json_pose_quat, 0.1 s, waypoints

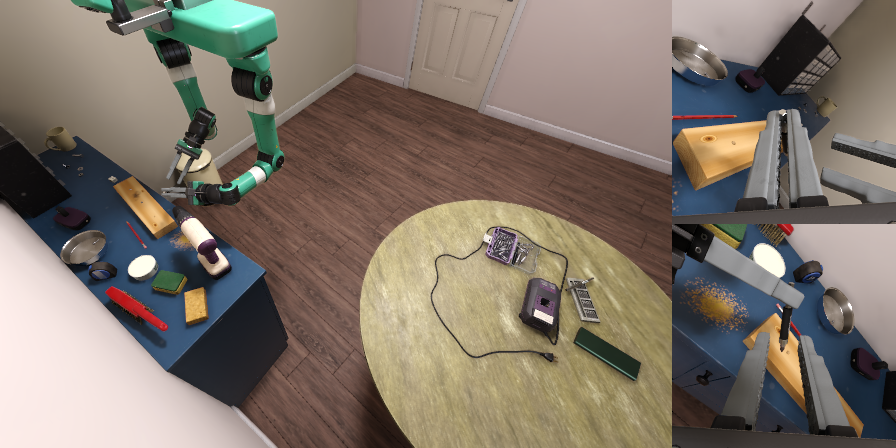R 284 -6 245, 81 -2 -59, 38 -74 55, 26. L 343 17 237, 46 -88 -9, -58 -37 73, 5. Base. Camera 612 966 1017, -50 -37 -78, -58 81 -2
{"right": {"position": [0.284, -0.006, 0.245], "rotation": [0.172, 0.833, 0.317, 0.420], "gripper": 0.026}, "left": {"position": [0.343, 0.017, 0.237], "rotation": [0.552, 0.730, -0.101, 0.391], "gripper": 0.005}, "base": [0.000, 0.000, 0.000]}

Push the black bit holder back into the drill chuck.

{"right": {"position": [0.288, -0.006, 0.243], "rotation": [0.172, 0.833, 0.316, 0.420]}, "left": {"position": [0.342, 0.017, 0.237], "gripper": 0.000}}
